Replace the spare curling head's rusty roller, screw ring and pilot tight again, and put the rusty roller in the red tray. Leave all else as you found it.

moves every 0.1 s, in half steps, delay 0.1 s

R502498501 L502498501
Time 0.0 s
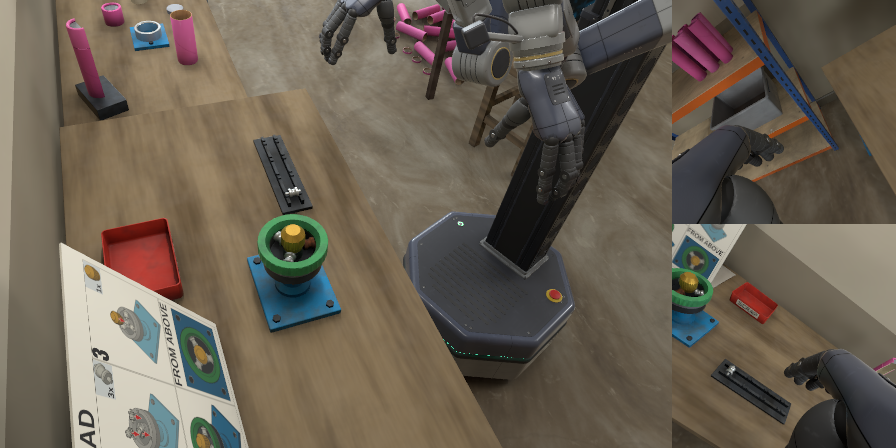C549 R523631464501600491408497462096t515488623i521606624m504606625r487607622l472604602e585646487 L574628390492600502451494587096t515512623i521394624m504394625r487393622l472396602e605627456

R503494500 L502494501
R503482500e500484500 L503482500e498482499
R502466501e502466501 L503468500e501466498
R503452503e498454499 L504454501e498456499
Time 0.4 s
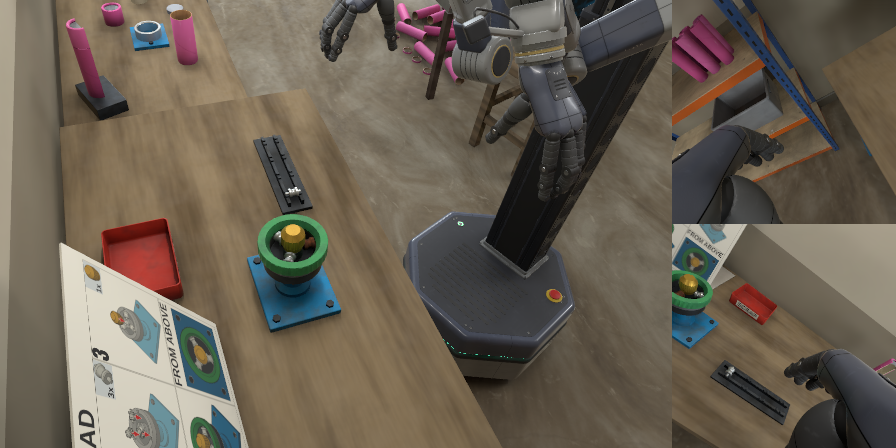C549 R523629464501600491408497462096t515488623i521606624m504606625r487607622l472604602e585645487 L574626390492600502451494587096t515512623i521394624m504394625r487393622l472396602e605626456

R504446501e495452491 L504446501e494452498
R503452500e495454493 L502450501e494454498
R500458500e498458499 L502458501e498458499
R502460501e502460501 L503460500e501460498
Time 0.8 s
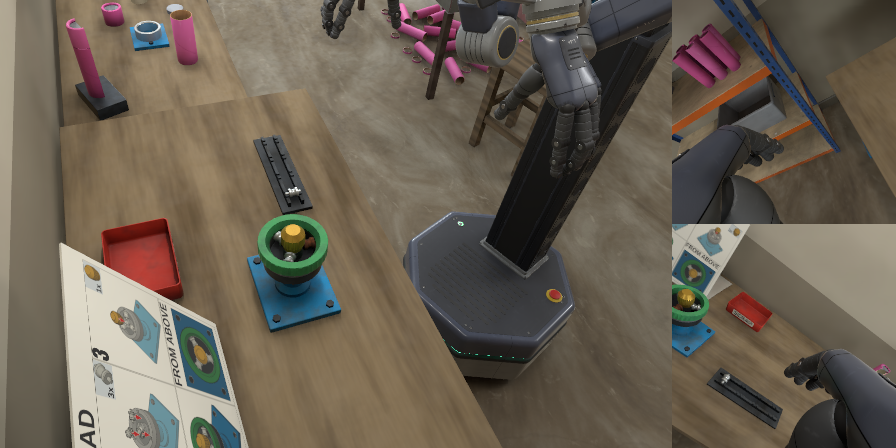C549 R523618464501600491408497462096t515488623i521606624m504606625r487607622l472604602e584634486 L574615390492600502451494587096t515512623i521394624m504394625r487393622l472396602e604616456

R502456501e500458500 L503458500e498458499
R504458501e502460501 L504458501e500458500
R504466501e505464509 L503468503e504464501
R502482501e508478512 L502484501e506478499
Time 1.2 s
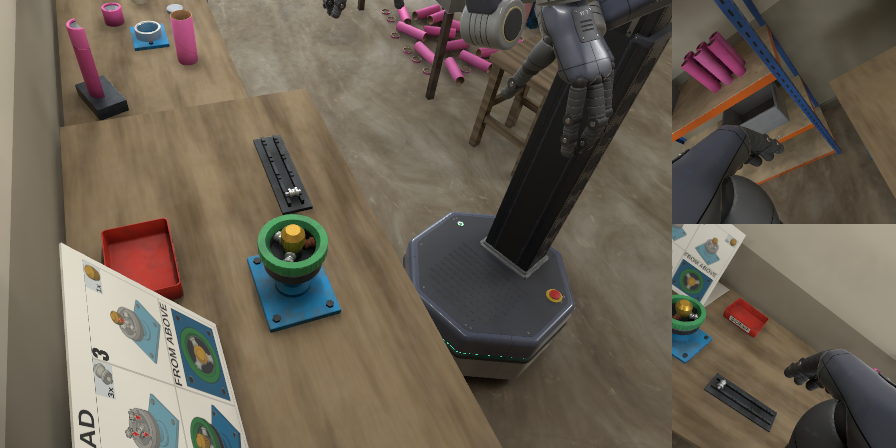C549 R523609464501600491408497462096t515488623i521606624m504606625r487607622l472604602e584625486 L574606390492600502451494587096t515512623i521394624m504394625r487393622l472396602e604607456

Re503494505 Le503492500
R503500500
hold
hold
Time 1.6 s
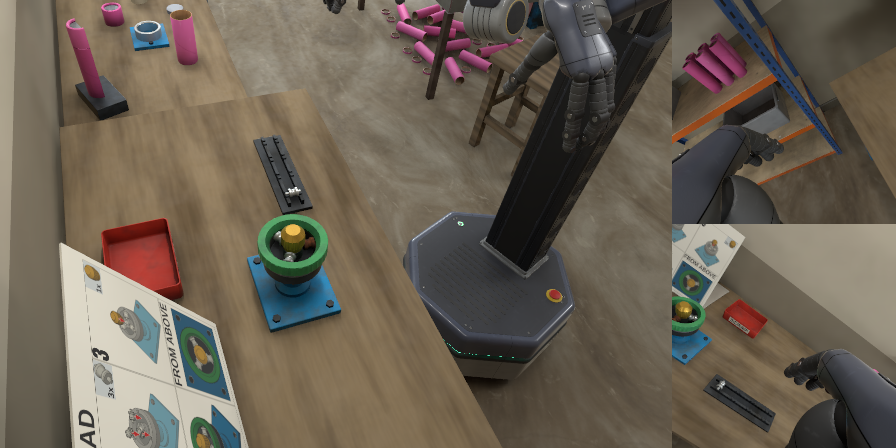C549 R523608464501600491408497462096t515488623i521606624m504606625r487607622l472604602e585623488 L574605390493600502451494587096t515512623i521394624m504394625r487393622l472396602e605604456

hold
B503502498
B509505494
B517510488
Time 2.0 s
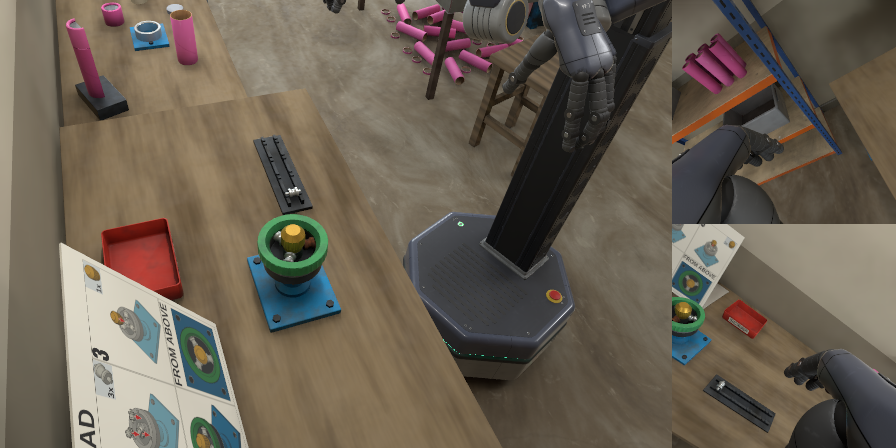C549 R523608464501600491407497462096t515488623i521606624m504606625r487607622l472604602e585623487 L573605390492600502451494587096t515512623i521394624m504394625r487393622l472396602e605604456

B525514483
B533519478
B539522474
B545525470
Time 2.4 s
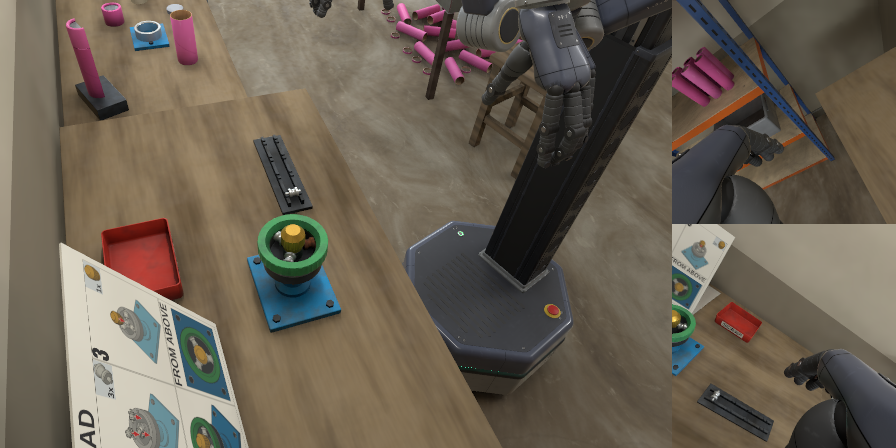C549 R516608458500600491405497468096t515488623i521606624m504606625r487607622l472604602e581623479 L563605381493600503456494590096t515512623i521394624m504394625r487393622l472396602e599604446

L503498500 B550527467
B553529464
B555530463
B557531462
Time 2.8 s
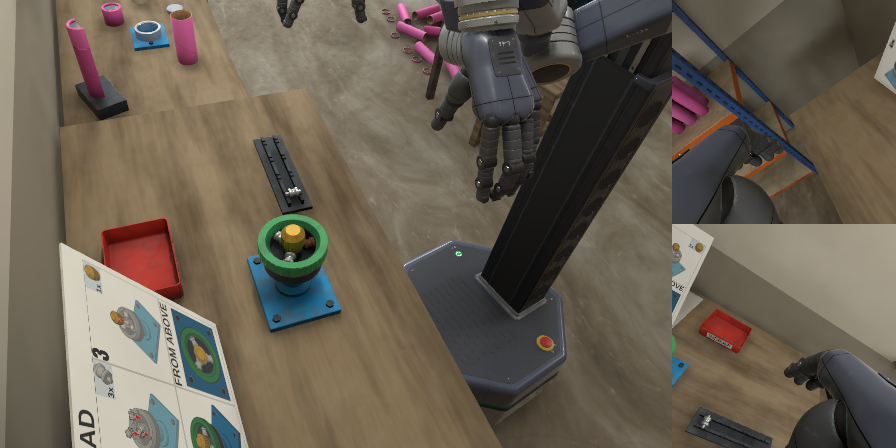C549 R503608448499600491403497478096t515488623i521606624m504606625r487607622l472604602e570623463 L542605366493600503466494594096t515512623i521394624m504394625r487393622l472396602e585604429

B557531462
B555530463
B552529465
B548527468
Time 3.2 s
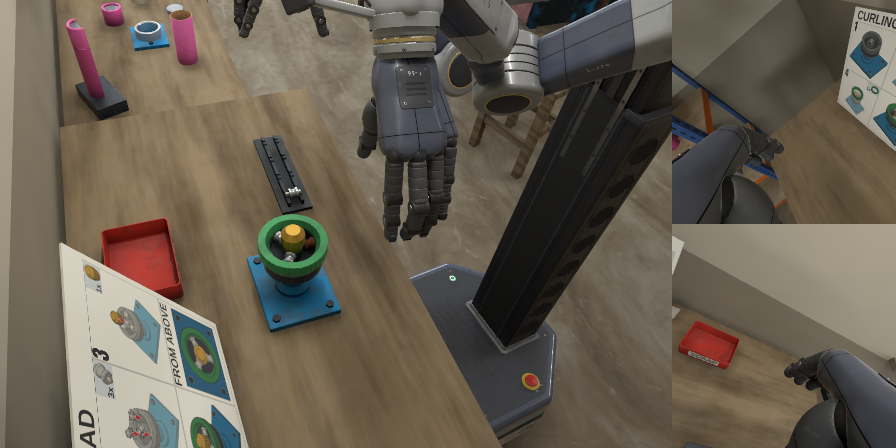C549 R488608438498600491401497489096t515488623i521606624m504606625r487607622l472604602e556623445 L517605353493600504477494597096t515512623i521394624m504394625r487393622l472396602e567604410

B543524471
B537521475
B530517480
B523513485
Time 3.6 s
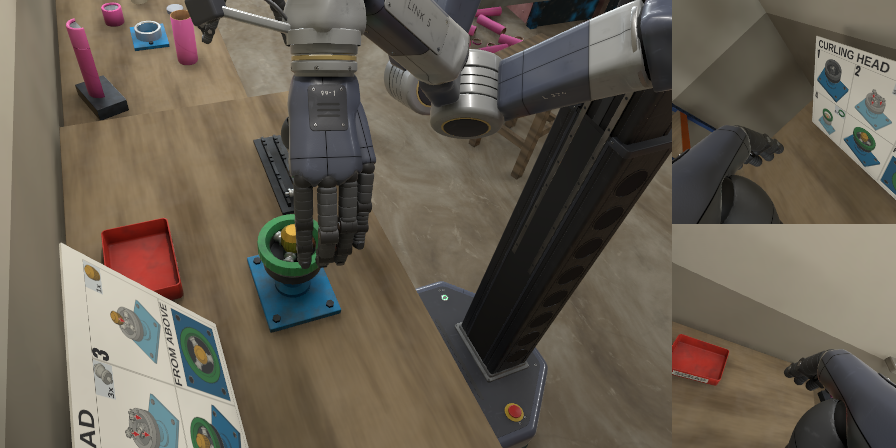C549 R476608432498600492400497497096t515488623i521606624m504606625r487607622l472604602e544623433 L498605344494600505485494599096t515512623i521394624m504394625r487393622l472396602e552604397

B515509490
B506504495
hold
hold
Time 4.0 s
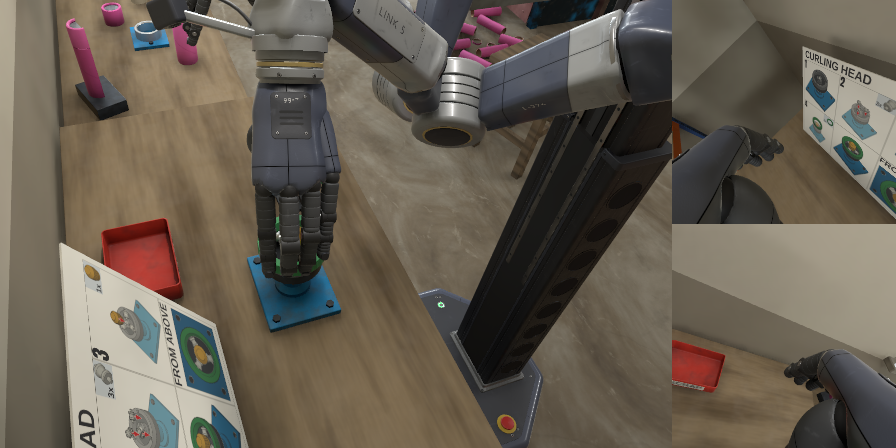C549 R473608430497600492400497500096t515488623i521606624m504606625r487607622l472604602e540623429 L492605342494600505487494599096t515512623i521394624m504394625r487393622l472396602e546604392

hold
hold
hold
hold
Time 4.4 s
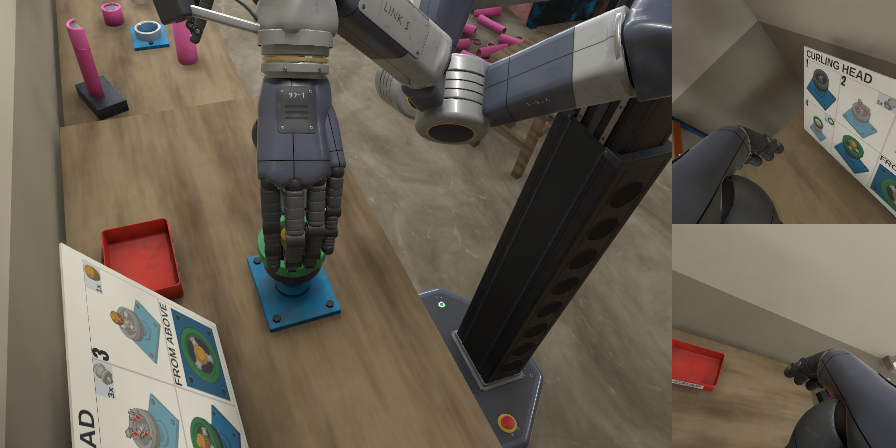C549 R473608431497600491400497500096t515488623i521606624m504606625r487607622l472604602e540623429 L493605343494600505487494599096t515512623i521394624m504394625r487393622l472396602e546604392

hold
hold
hold
hold
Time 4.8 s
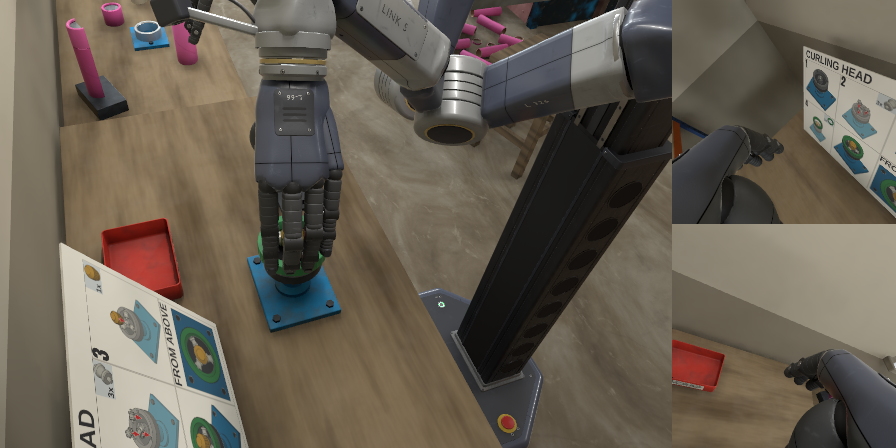C549 R473608431497600491400497500096t515488623i521606624m504606625r487607622l472604602e540623429 L493605343494600505487494599096t515512623i521394624m504394625r487393622l472396602e546604392

E501513
E504536
E506557
E506561
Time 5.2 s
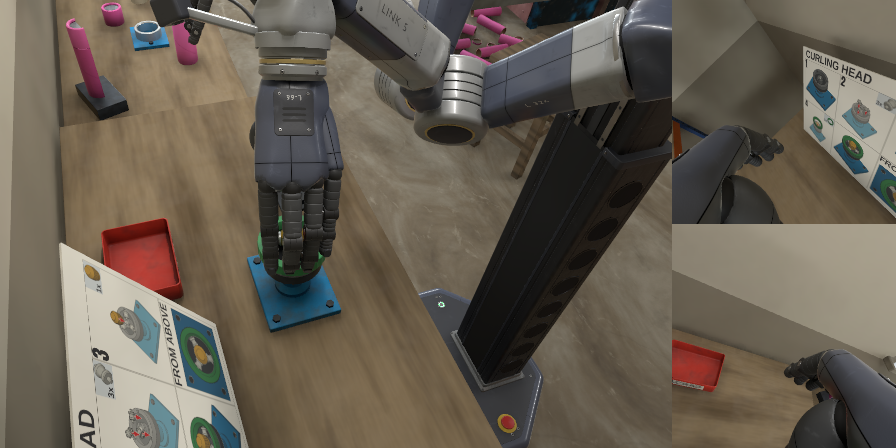C549 R473608431497600491400497500096t515488623i521606624m504606625r487607622l472604602e540623429 L493605343494600505487494599096t515512623i521394624m504394625r487393622l472396602e546604392

E504544
hold
hold
hold
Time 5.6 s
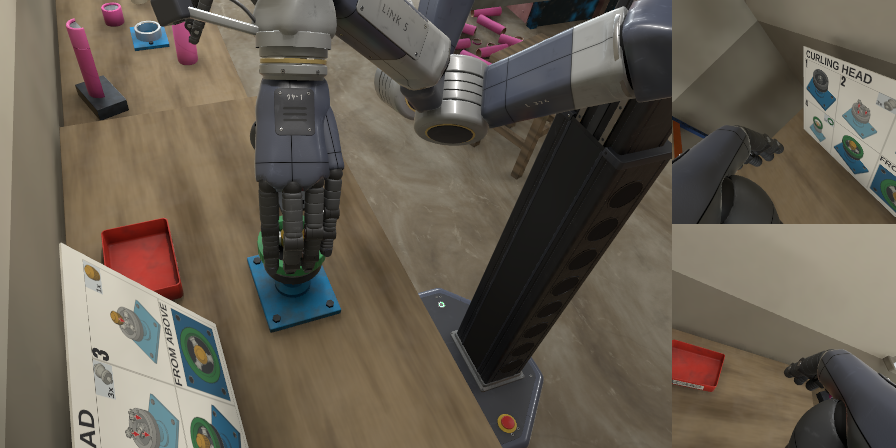C549 R473608431497600491400497500096t515488623i521606624m504606625r487607622l472604602e540623429 L493605343494600505487494599096t515512623i521394624m504394625r487393622l472396602e546604392

hold
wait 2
R508512509494486506500 L493514489502516501500e503502503
R511526518487472515500 L484530480504536499500
R514538528480464521500e562538565 L479540474507548498500
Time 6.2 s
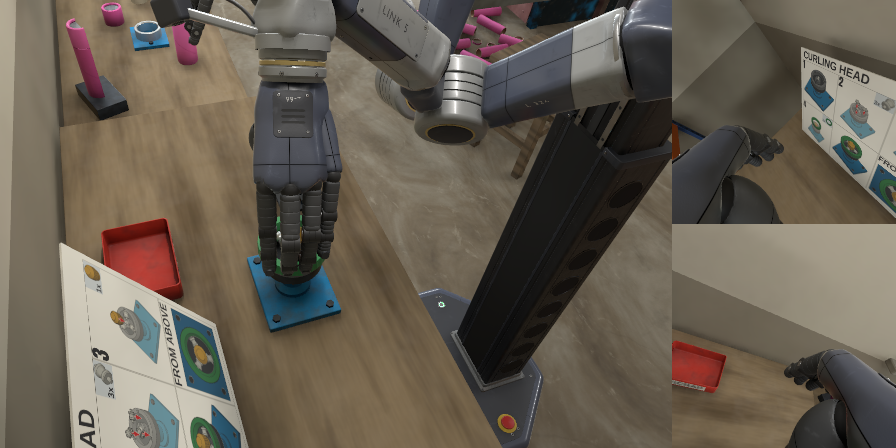C549 R473609431496599489400496496096t515488623i521606624m504606625r487607622l472604602e541624430 L492606342494600506492494599096t515512623i521394624m504394625r487393622l472396602e547604392

R516542533477458524500e576536581 L477544469506556500500
R516544535477454526500 L477546467504560501500
R516546535477452526500 L481544468504560501500
R515548537474452527500 L487544470504562501500
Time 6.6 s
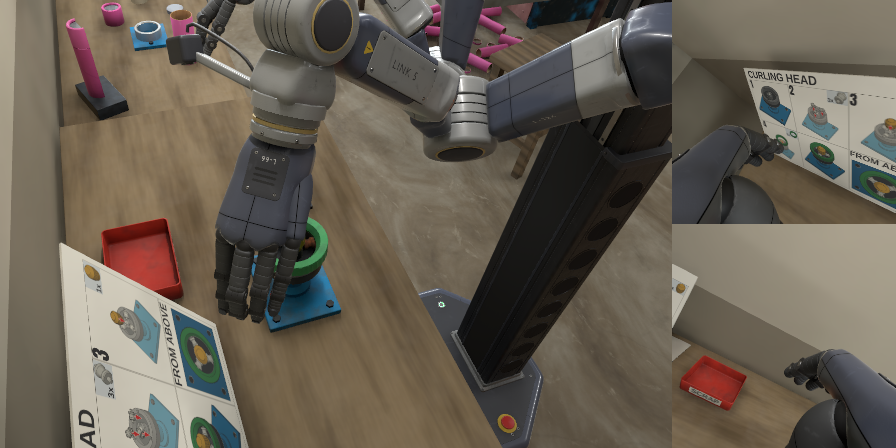C549 R476618437486595472408477468096t515488623i521606624m504606625r487607622l472604602e556632447 L487616336499599512532489594096t515512623i521394624m504394625r487393622l472396602e549609388

R514550539472450526500 L491546472503566503500
R514552539471450528500 L496546473502566507500
R514552534473450529500 L503546473501566509500
R512542527479456525500 L509538480501556509500
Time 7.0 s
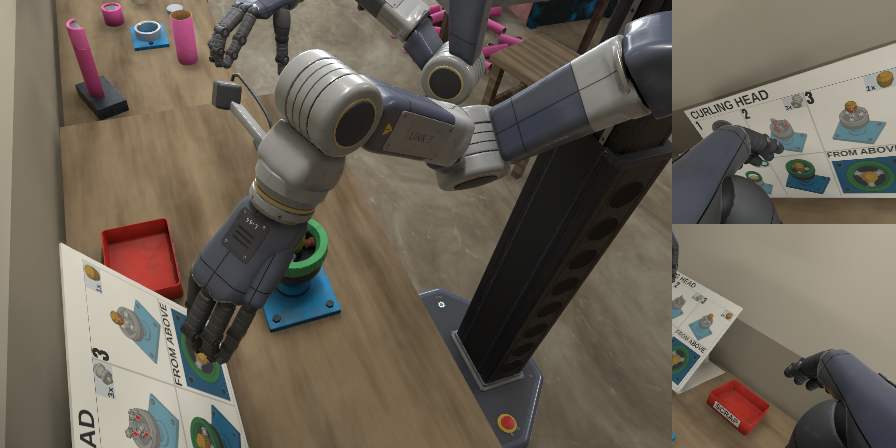C549 R478629445483584448432452445096t515488623i521606624m504606625r487607622l472604602e561633453 L484626330504599514572488568096t515512623i521394624m504394625r487393622l472396602e552615380

R509524518485468518500 L511526487502538507500
R506516513490478511500e456492500 L511516491502528507500e508508490
R506516513492480510500e480498523 L513514494502524507500
R506516513492482510500e495504540 L514516496503524505500
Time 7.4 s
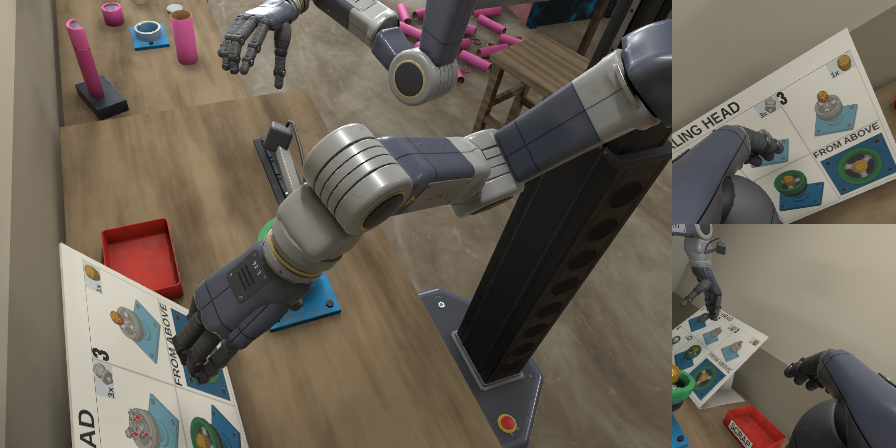C549 R480636449486573433455435438096t515488623i521606624m504606625r487607622l472604602e548631449 L485632327503599514591492541096t515512623i521394624m504394625r487393622l472396602e555619376

R506518513493482508500e505504548 L515518494503526505500
R505518510493482508500e506502551 L520522492505534510500
R505516510492484510500e504500552 L527526490506540513500
R506514508493486508500e504500544 L535528491509544518500
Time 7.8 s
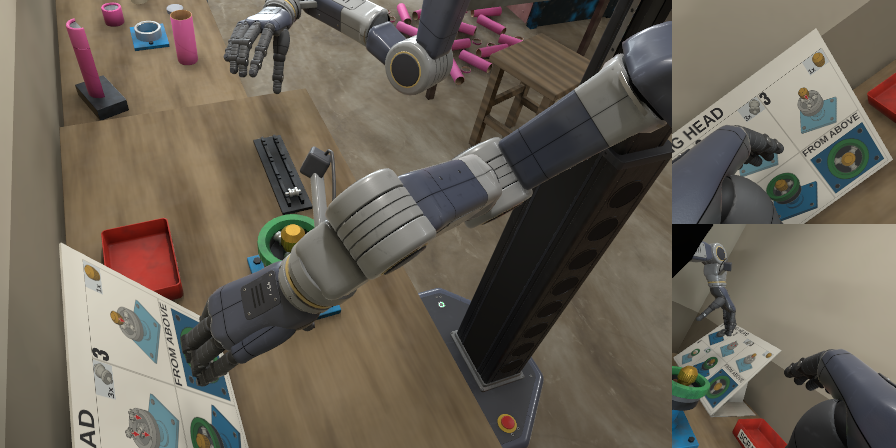C549 R481640452491568427469429437096t515488623i521606624m504606625r487607622l472604602e548631459 L488636326501599515598496520096t515512623i521394624m504394625r487393622l472396602e557621372

R504508506e502500526 L547530491513550525500
R504502501 L561528489517552531500
R503498499500500500500 L570522488521550539500
L575514485523544546500
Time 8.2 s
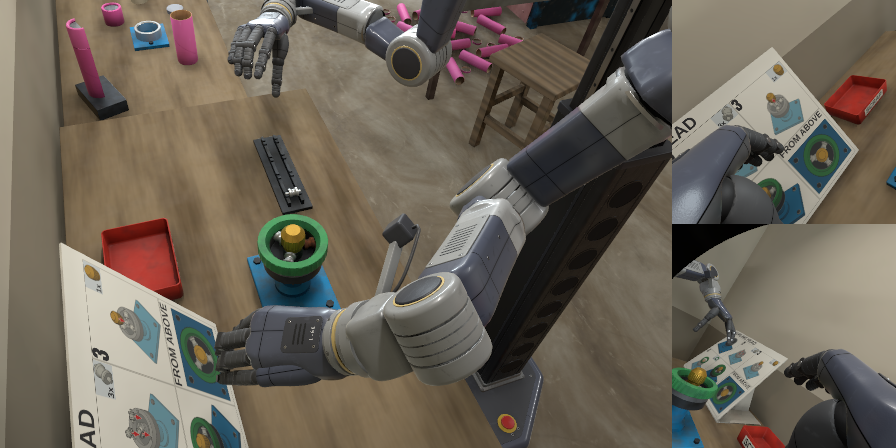C549 R481642453493565425476426438096t515488623i521606624m504606625r487607622l472604602e549631465 L497643324491596525598513485096t515512623i521394624m504394625r487393622l472396602e562624366

R503498499 L580504481523536552500e522510459
L578498480521528551500e536514455
L565494482516518541500e552518458
L554494484511510529500e563520464
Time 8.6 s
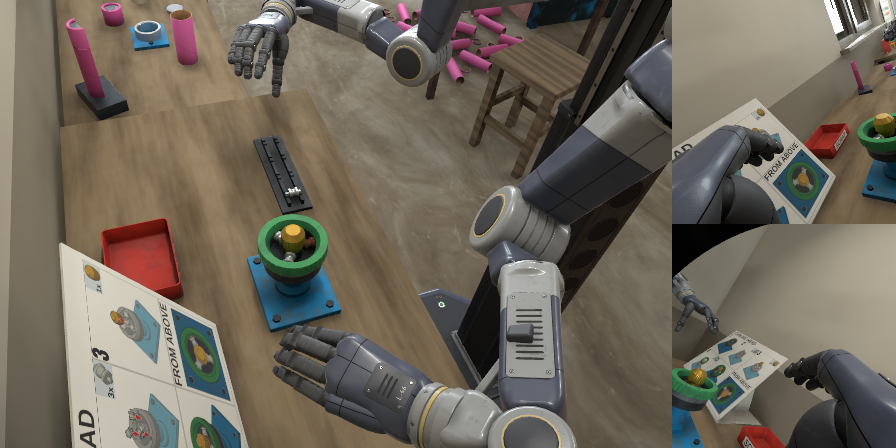C549 R481641453493565425476426438096t515488623i521606624m504606625r487607622l472604602e549631465 L513644321467583545578551464096t515512623i521394624m504394625r487393622l472396602e568627357

L549494487510508527500e566518467
L546496488509506524500e565512471
L544496487507504523500e559508475
L535496491507502517500e544504483
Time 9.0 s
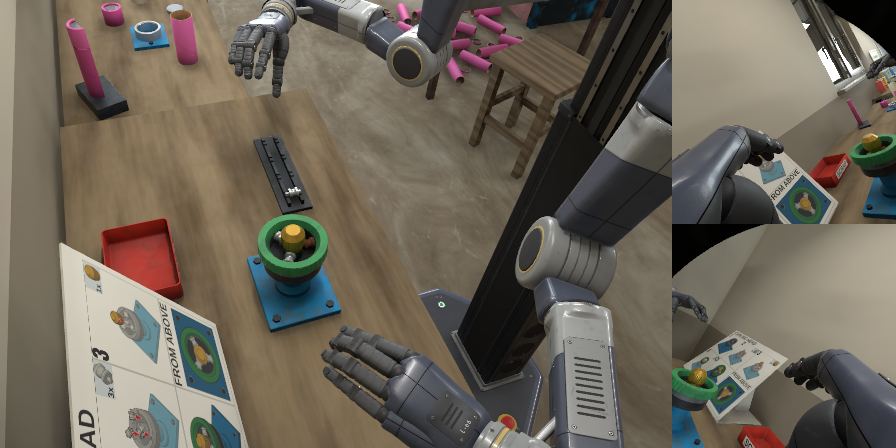C549 R481641453493565425476426438096t515488623i521606624m504606625r487607622l472604602e549631465 L523642318454571553563569464096t515512623i521394624m504394625r487393622l472396602e582631350

L516498495e520502490
L504500499
hold
hold
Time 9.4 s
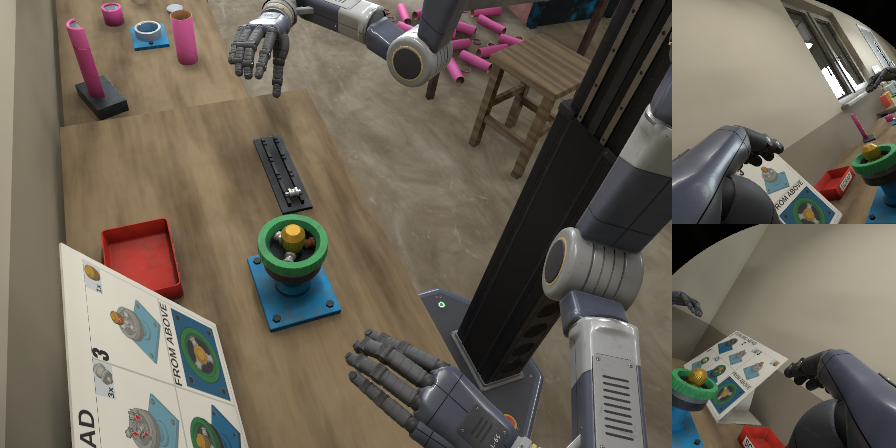C549 R482641453493565425476426438096t515488623i521606624m504606625r487607622l472604602e549631465 L527642317449565556557574465096t515512623i521394624m504394625r487393622l472396602e588631348

L502498501499500502500
hold
R506498502
hold
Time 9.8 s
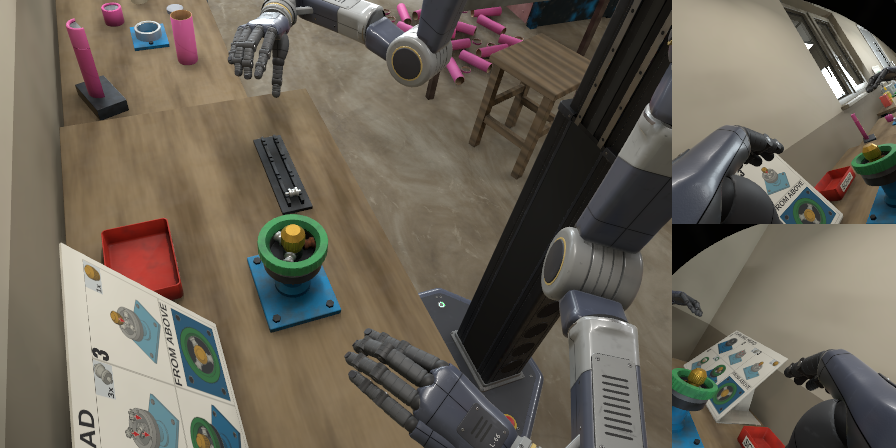C549 R481641453493565425476426438096t515488623i521606624m504606625r487607622l472604602e549631465 L527641317448565556557575465096t515512623i521394624m504394625r487393622l472396602e588631348

hold
hold
Lt500501500i500498500
Lt500507497i500492496m500495498r500498499
Lt498514492i500486492m500487492r500491495l500495497
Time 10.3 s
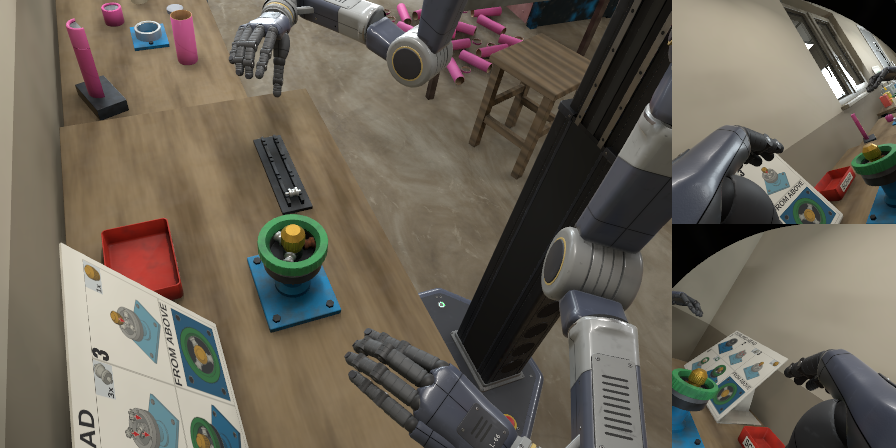C549 R482641453493565425476426438096t515488623i521606624m504606625r487607622l472604602e549631465 L527641317448565556557575465096t515512623i521394624m504394625r487393622l472396602e588631348

Lt500520488i500480487m500484489r500485491l499491494
Lt499518487i500481485m500484488r500484489l498484486
Lt500511490i500488489r500485488l498484484
Lt501505494i500494493m500491493
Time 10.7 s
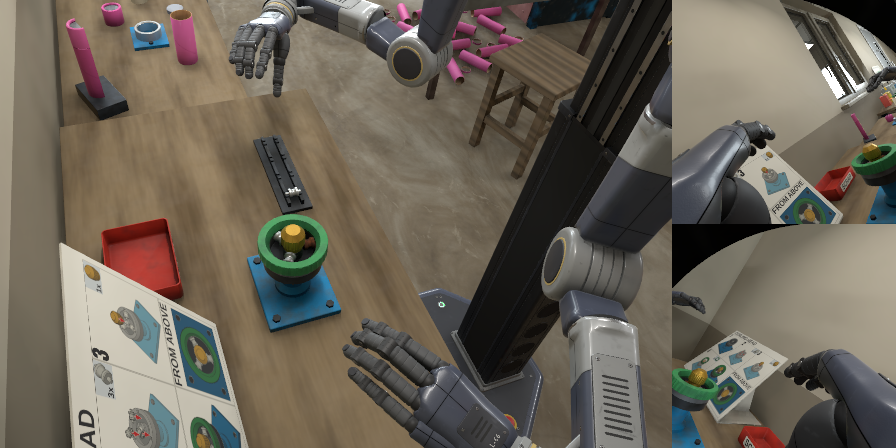C549 R482641453493565425476426438096t515488623i521606624m504606625r487607622l472604602e549631465 L527641317448565556557575465096t514533611i521375612m504376613r487378612l471385594e587631348

Lt501502497i500497497m500495496r500494494
Ll499495494
L497500509497502497500t500496504i500505504m500505504r500504504l501504504
L489502528491504495500r500504504
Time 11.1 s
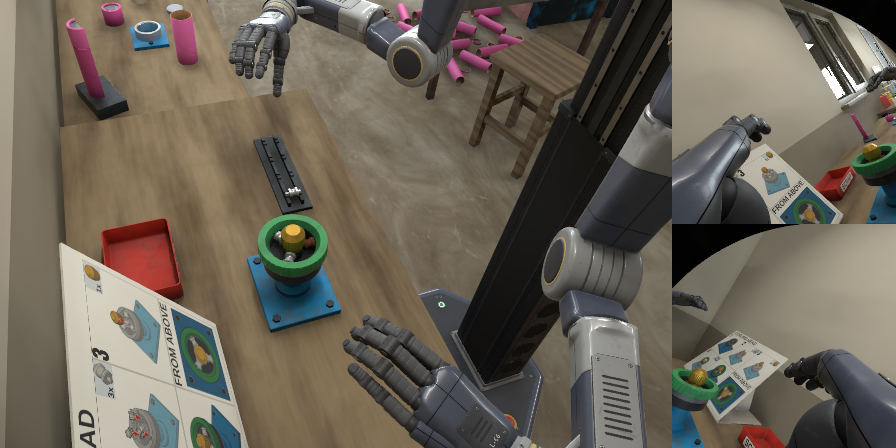C549 R482641453493565425476426438096t515488623i521606624m504606625r487607622l472604602e549631465 L527641317449565556557574465096t515536606i521370607m504370608r487370604l470377586e587631348

L478504552484508490500r500504504l501504505
L469504572479512489500t500496503i500504504m500505504r500505504l501502502
L463504585473514485500i500504503r500505504l500501501
L459506592472516484500t500497503i500504503m500503503
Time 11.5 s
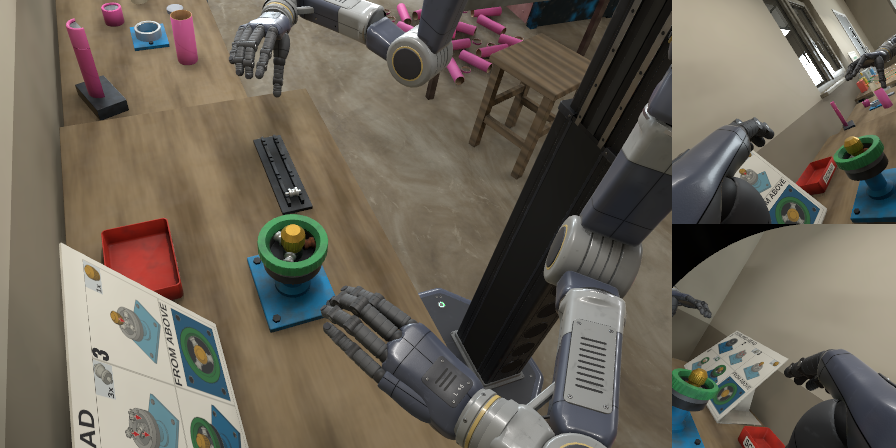C549 R482641453493566425476426438096t515488623i521606624m504606625r487607622l472604602e549631465 L522643329458576549560564452096t515531611i521377613m504377614r487376610l472383592e590632353

L457506595470516483500t500497502
L457506597470516483500t500499501i500499500
R503498499 L457508597470514483500t500497501i500502501m500502500
L457508595472514484500t500499500i500500501m500501500
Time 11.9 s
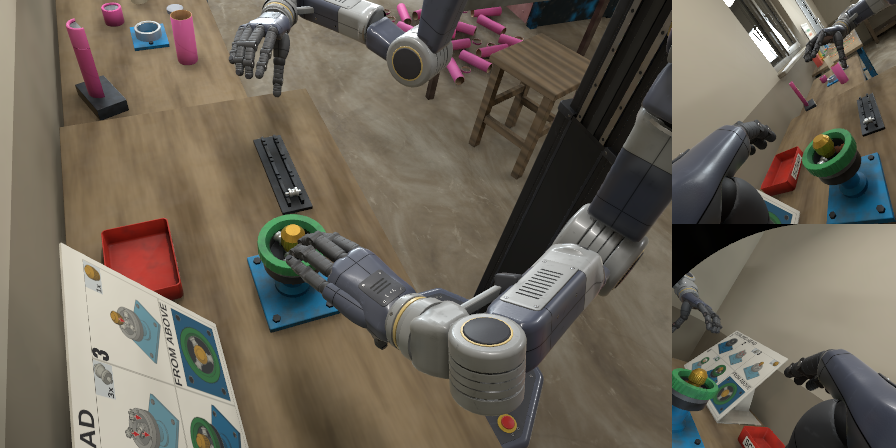C549 R482641453493565425476426438096t515488623i521606624m504606625r487607622l472604602e549631465 L512645349475591534560542432096t515528614i521379614m504379616r487379612l472384594e593633358

L457508595472516484500t500498501i500503501m500501500
L455508597470516483500t500501500i500499500m500499500
L458508593472514484500
L463506585475512485500
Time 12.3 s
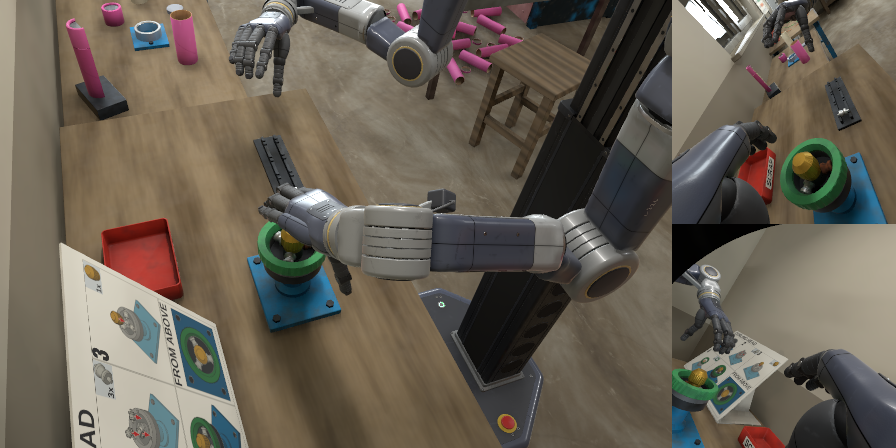C549 R482641453493565425476426438096t515488623i521606624m504606625r487607622l472604602e549631465 L503648370491598515555517418096t515526615i521380615m504380616r487379612l472384593e589632355

L471506568479510489500
L479504550485508493500
L488502530491506495500
hold
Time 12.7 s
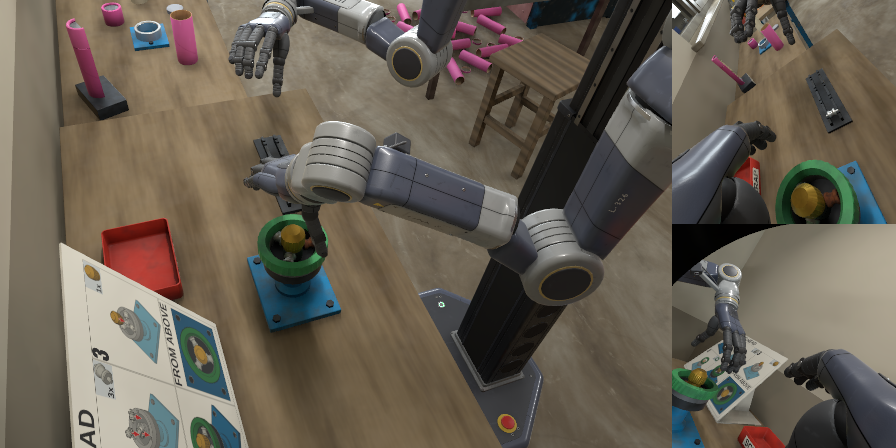C549 R482641453493565425476426438096t515488623i521606624m504606625r487607622l472604602e549631465 L497649383500600501549501413096t515527615i521379615m504379616r487379612l472384593e577630352

hold
hold
L503498499
hold
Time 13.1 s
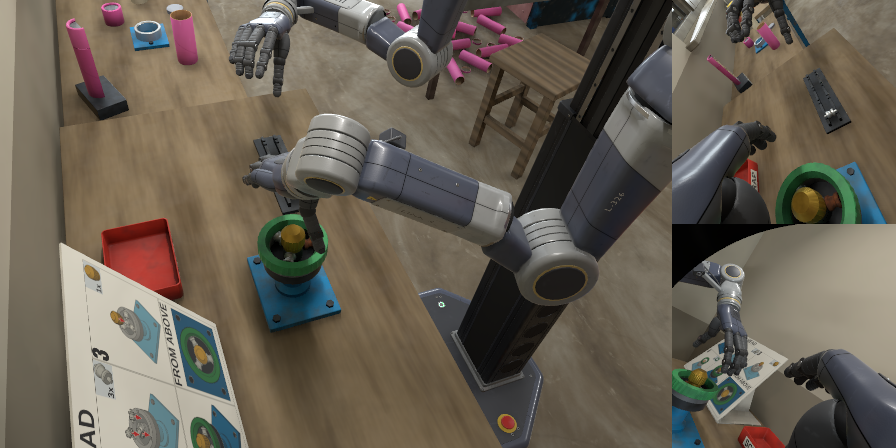C549 R482641453493565425476426438096t515488623i521606624m504606625r487607622l472604602e549631465 L497649383500600500549500413096t515527615i521379615m504379616r487379612l472384593e575630352

hold
hold
L504498499
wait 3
L503514497500514500500t500495503i500507504m500505504r500505504l500504503
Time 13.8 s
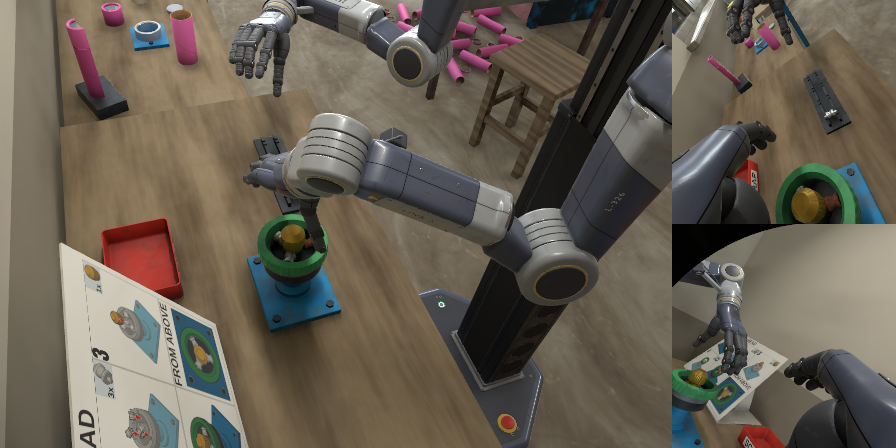C549 R482641453493565425476426438096t515488623i521606624m504606625r487607622l472604602e549631465 L497649383500600500549500413096t515527615i521379615m504379616r487379612l472384593e576630352

L503530497500528500500
L501536496502534501500t500495503m500505504r500505504
L501536496502536501500
L503538497500538500500t500498501
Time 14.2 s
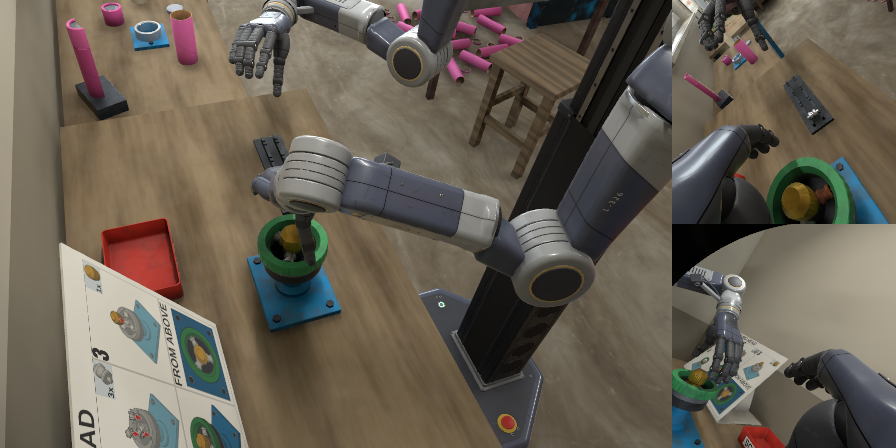C549 R482641453493565425476426438096t515488623i521606624m504606625r487607622l472604602e549631465 L497655383500600500530500405096t515522617i521386619m504384620r487384617l473391599e574629351

L503538497500536500500m500502500
L503534497500534500500t500495501i500504502m500503500
L503528497500532500500t500500499i500499500m500500499
L503518497500538500500t500501500i500499500m500499500l499496497
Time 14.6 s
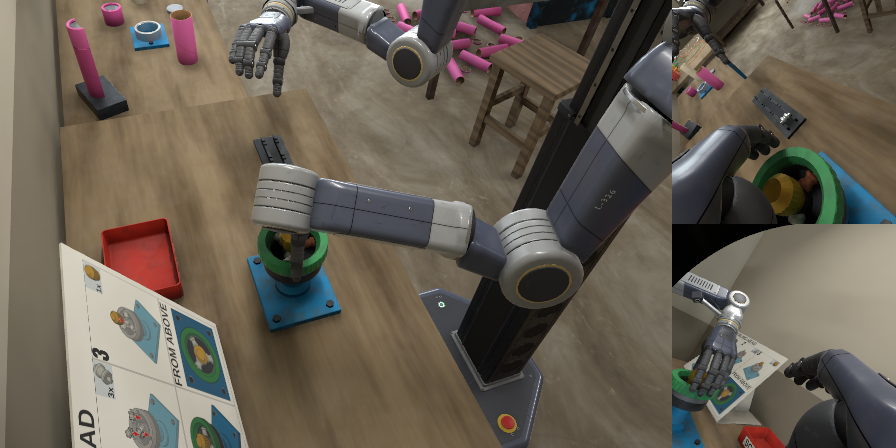C549 R482641453493565425476426438096t515488623i521606624m504606625r487607622l472604602e549631465 L497663382501600500504500400096t515518619i521388620m504387621r488384617l473391599e569627349

L503504497499548502500
L501498496499568502500
L501498498500586500500l500499499
L499498497500594500500
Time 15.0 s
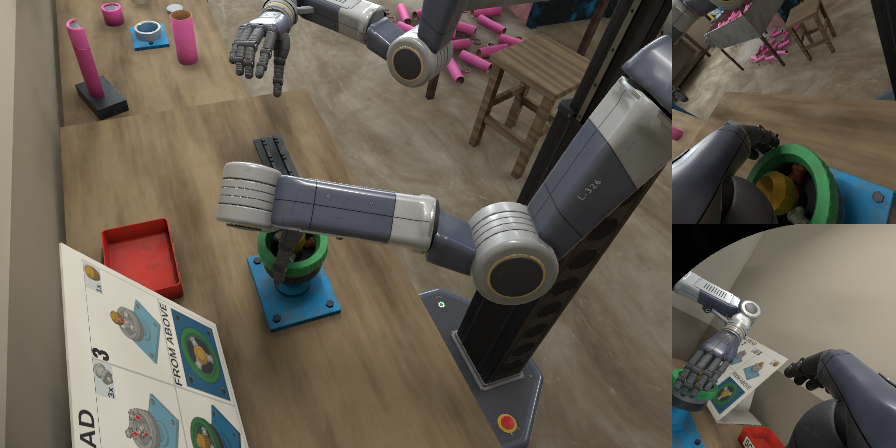C549 R482641453493565425476426438096t515488623i521606624m504606625r487607622l472604602e549631465 L497665382500600500461500408096t515521619i521386619m504385621r487384617l472388597e559622347

L499500496500596500500
L501498498500594500500
L501498498500592500500l499497498
L501498498500580500500
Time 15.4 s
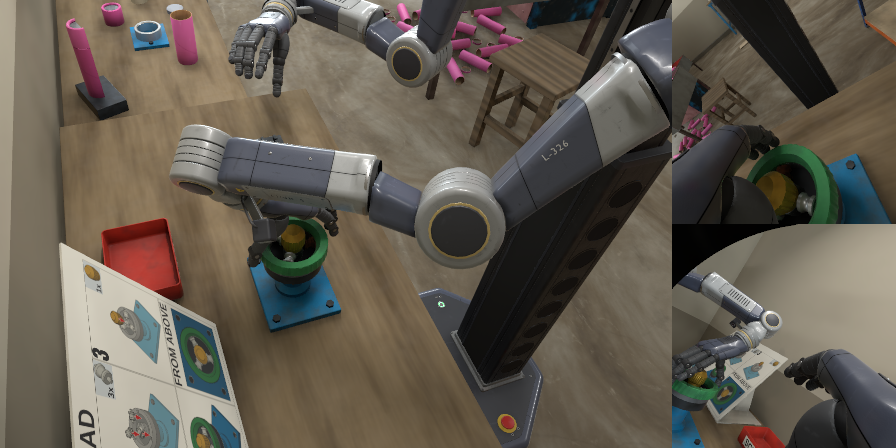C549 R482641453493565425476426438096t515488623i521606624m504606625r487607622l472604602e549631465 L496665381500600500410500457096t515521619i521386619m504385621r487384617l473390598e543610349

L501498498500562500500l499498498
L501498498500536500500
hold
hold
